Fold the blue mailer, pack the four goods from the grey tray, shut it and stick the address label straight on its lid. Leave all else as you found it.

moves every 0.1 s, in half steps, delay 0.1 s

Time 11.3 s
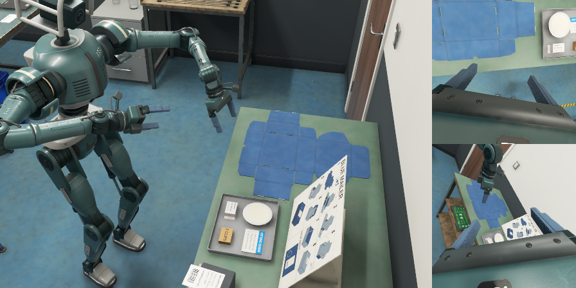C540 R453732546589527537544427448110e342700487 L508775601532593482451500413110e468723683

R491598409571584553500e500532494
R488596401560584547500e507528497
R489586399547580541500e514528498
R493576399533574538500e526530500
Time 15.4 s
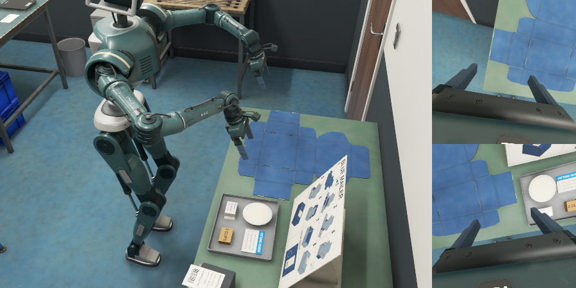C540 R527775563537593492478500402110e443722528 L553775677536593492478500402110e491723745

hold
hold
hold
R532524493500500494487 L530526494498500494487
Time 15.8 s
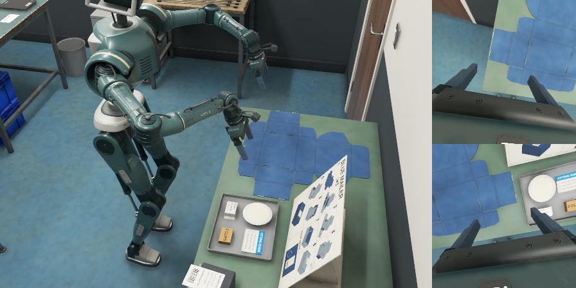C540 R527775563537593492478500402110e443722528 L553775677536593492478500402110e491723744

R564550487497500488473 L563552490497500488473
R578562485497500488500 L577566488497498488500
R578560485497500486475 L577564488497498486471
R576558486498500484500 L573560489498500484500
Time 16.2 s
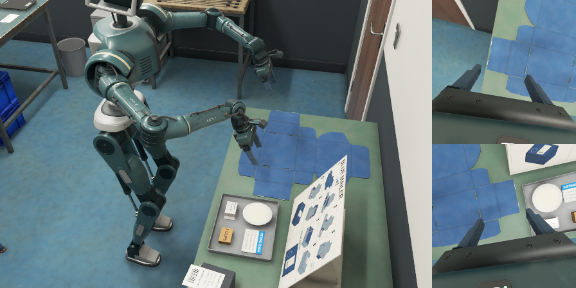C540 R540785560543590490478500402082e450729534 L565785675543590490479500402086e494729737

R578560483498498484480 L575562489498500484475
R579560483498498486500e539528549 L577562488497498486500e513530443
R578558485497500486482 L575562487497498486480e512530435
R576556486496500484500 L573560488496500484500e509532427
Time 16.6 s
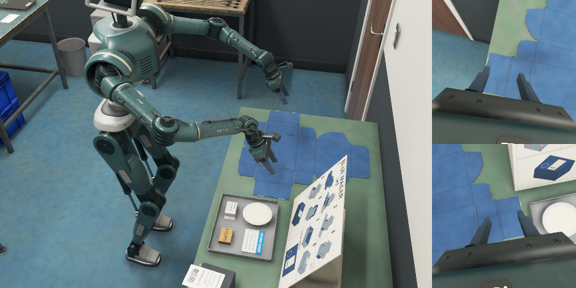C540 R556798556552585489479500402053e458735545 L581798673552585489479500402052e497736724

R572554486498500486482 L569558489497500486482
R556542488499500487500 L553546493497500488500
R536526494499500492500 L535530495499500492500
R528518495498500494500 L527520498500498494500
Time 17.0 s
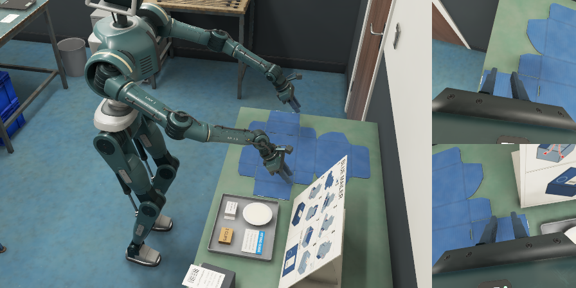C540 R569808553559580488480500402030e466741560 L594809671559580487479500402030e498742709

R527516498498500494500 L526518494500498494500
R518516497 L522518495
R508510499 L513512499499500498500
Re505500517 L503504501499500498500e498500473
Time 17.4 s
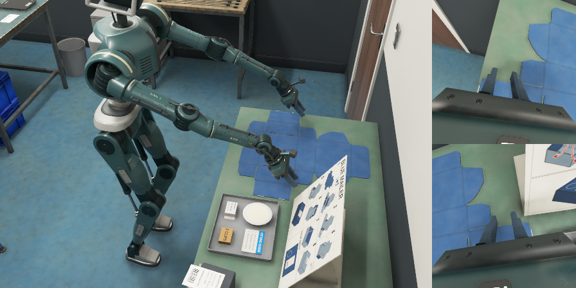C540 R574811553561578487480500402030e471742575 L599813670561578487479500402030e497743694

Re502498504 Le497498488
Re499496503 L500500500e498494486
Re498498501 Le497496486
Re498498501 Le498496494
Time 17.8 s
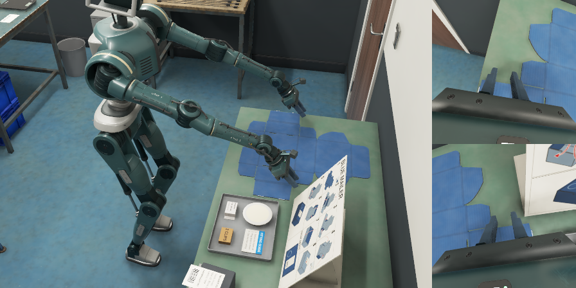C540 R574811553561578487480500402030e471742575 L599813670562578487479500402030e497743693

Re497498499 Le500498500
Re497498499 Le498498501
Re498498501 Le498498501
Re498498501 Le498498501
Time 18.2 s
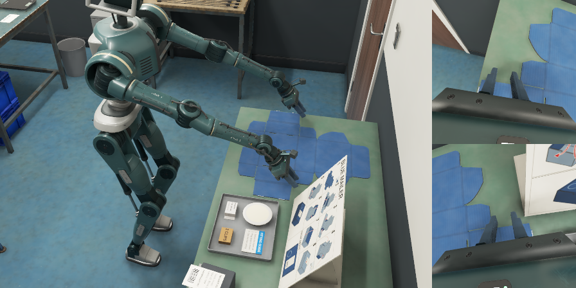C540 R574811553561578487479500402030e471742575 L599813670562578487479500402030e497743693

Re498498501 Le498498501
Re497498499 Le498498501
L500500500
Re495502483
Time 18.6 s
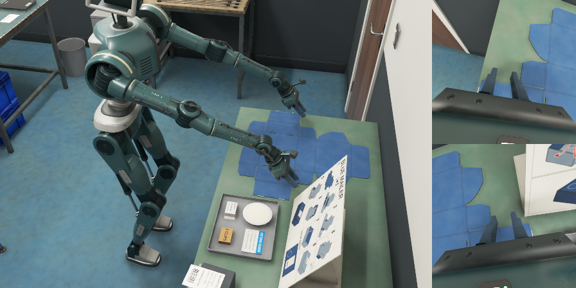C540 R574811553561578487479500402030e471742575 L599813670562578487479500402030e497743693

R498500501 L498500501 B501500500
R496502500 L496500500 B502500500
R494500500 L494500502 B503500500
R493500503 L492502501 B503500500
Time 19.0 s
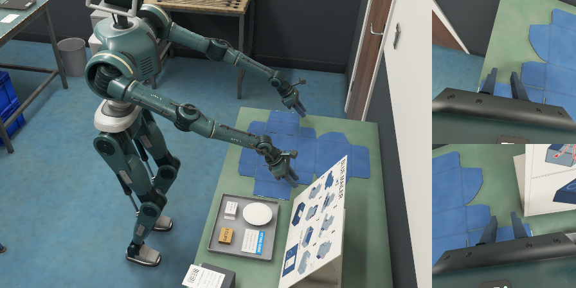C540 R574811553562578487480500402030e470743569 L599813670562577487479500402030e498744698

R492500501 L492500501 B504500500
R492500501 L492500501 B504500500
R492502501 L493500503 B504500500
R490500502 L491500504 B505500500
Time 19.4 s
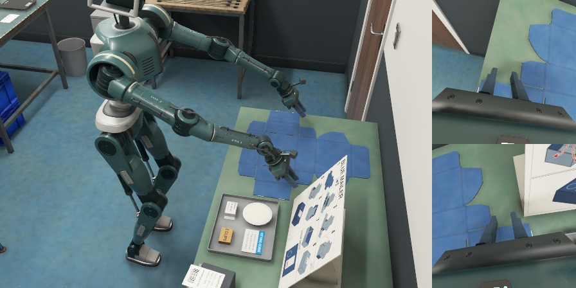C540 R574811553562578487480500402030e470743563 L599813670562577487479500402030e500744704

R490500502 L490500502 B505500500
R492500501 L492500501 B504500500
R492500501 L492500501 B504500500
R494498502 L494498502 B503500500
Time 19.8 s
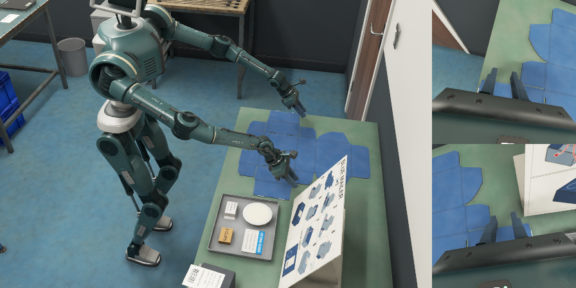C540 R574811553562578487480500402030e470743558 L599813670562577487479500402030e501744708

R496500502 L496500500 B503500500
L496500502
R497500499
R498500501
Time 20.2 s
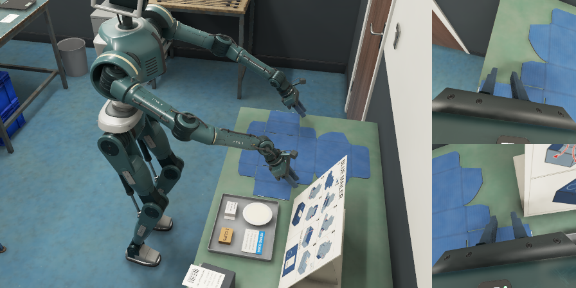C540 R574811553562578487480500402030e470742557 L599813670562577487479500402030e502744709

hold
hold
R500500500 L500500500
R500498500 L500498500
Re498506490 Le502506510
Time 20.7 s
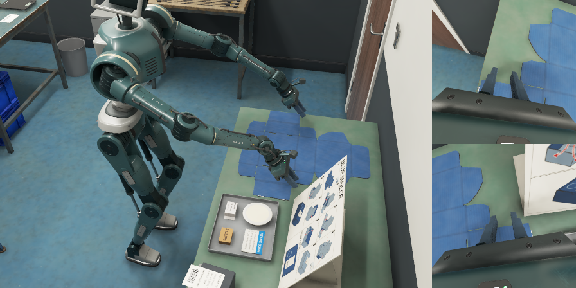C540 R574811553562578487480500402030e470742557 L599813670562577487479500402030e502744709

Re498512484 Le502512516
Re497516482 Le503516518
Re497512486 Le502514516
R500500500e498510490 L500500500e502512510
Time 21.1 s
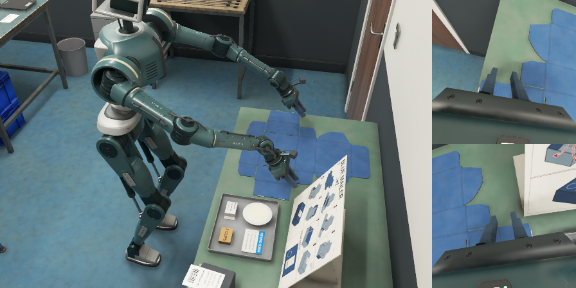C540 R574811553562578487480500402030e469745554 L599813670562577487479500402030e503747713

Re498506494
hold
hold
R509510494499502498500 L509508496499502498500
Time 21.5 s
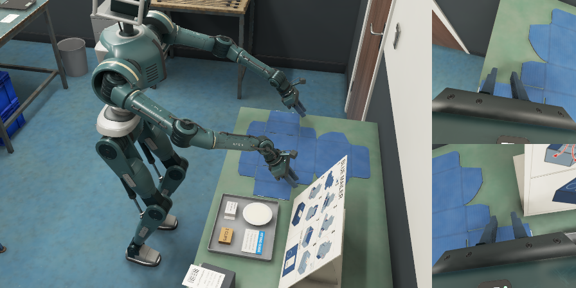C540 R574811553562578487480500402030e469746553 L599813670562577487479500402030e503748713

R515520489498502496500 L516514491
R511516491 L512512493
R503506497 L506502498
hold
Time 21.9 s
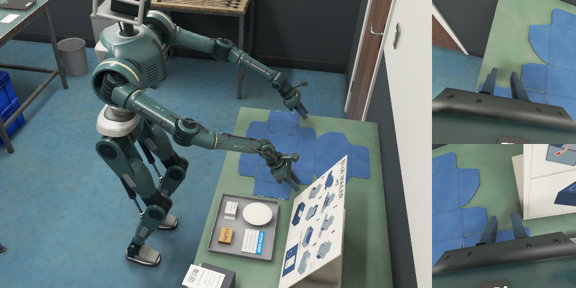C540 R576814551563577486479500402030e470748557 L601815669562577486478500402030e503749708

hold
R500502500 L500502500
R498510501 L498510501
R498518501 L496518502
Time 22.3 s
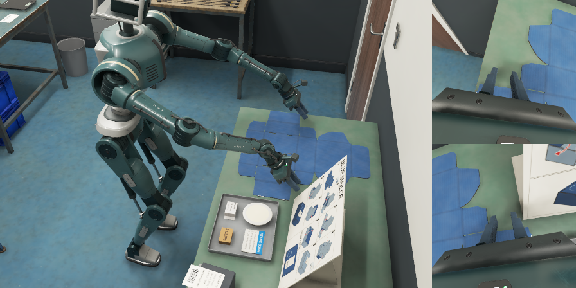C540 R575814551563577486479500402030e470748557 L601816669562577486478500402030e503750708

R498520501 L497520499
R496514502 L498514501
R496508500 L496508500
R494504500 L494502500
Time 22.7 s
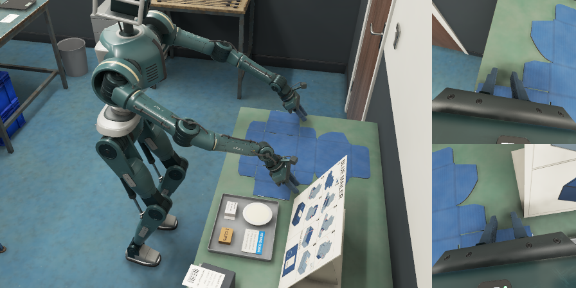C540 R575818551563577486479500402030e470750558 L601819669562577486478500402030e502751707

R488500503 L488502503
R480500504 L479502506
R460500508502502504500 L461500510502500504500
R440502512502500510500 L443500513504500509500
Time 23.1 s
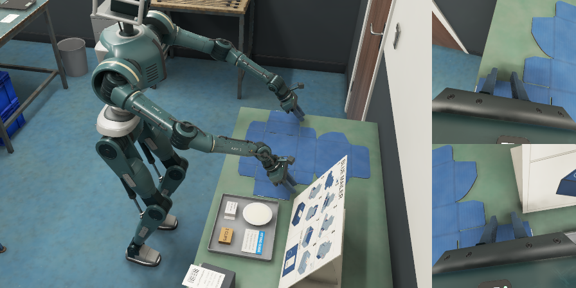C540 R570818552562577486478500402030e466749551 L596819670562577486478500402030e501751715

R432502513503500512500 L433502515503500512500
R432504513503500512500 L431502515503500512500
R433504515503500512500 L431502517503500512500
R431502515503500512500 L431504515503502512500
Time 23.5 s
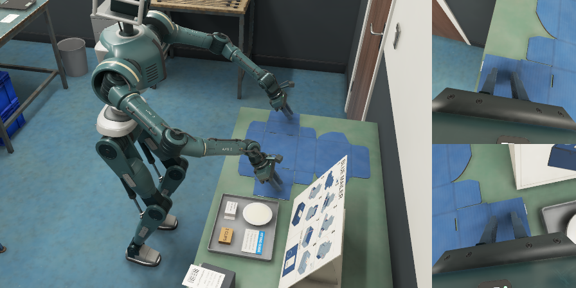C540 R555818555555582488478500402030e458748540 L581819674555583488479500402030e498750729

R431504515503500512500 L433504515503502512500
R430504513503500514500 L431504515503500512500
R432504513503498514500 L431504515503500512500
R433504515503498512500 L433504515503500514500
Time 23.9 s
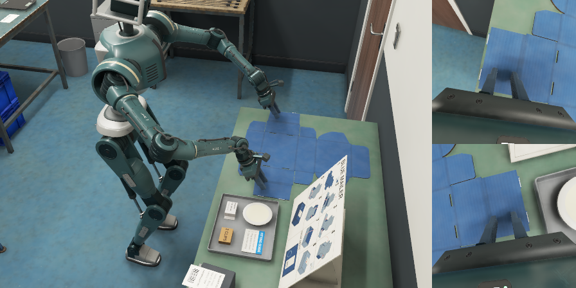C540 R541819559548587490479500402030e451748533 L566820677548587489478500402030e494750738

R433504515501500513500 L433504515503500514500
R436502513503500512500 L436502513503500512500
R461502510 L461502510
hold
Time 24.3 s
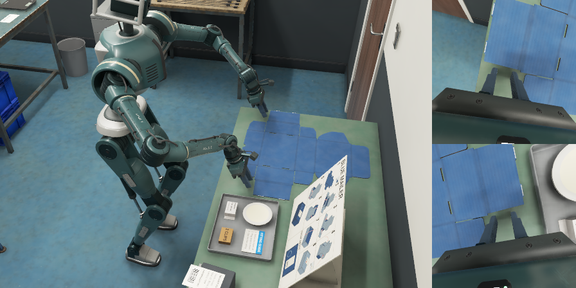C540 R528819562542590491479500402030e445747529 L554820680542590491478500402030e490749744

R500500500 L500502500
hold
R506496498 L506496498
R532480493499500498500 L531478492499500498500
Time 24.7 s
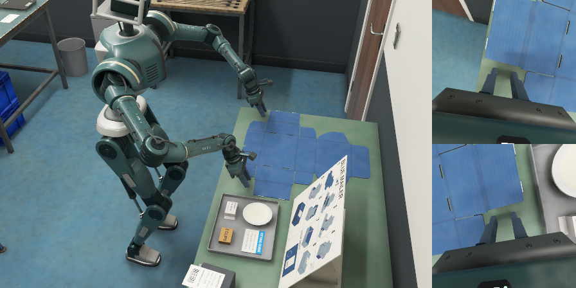C540 R528819561542590491479500402030e445747529 L554820680542591491478500402030e491749744

R562464488498500496500 L561462486498500496500
R584470483496500491500e544490528 L585472480496500491500e528490458
R596488480497502486500e547498537 L597490478497500486500
R599500479498500484500e548504543 L599498479496500484500
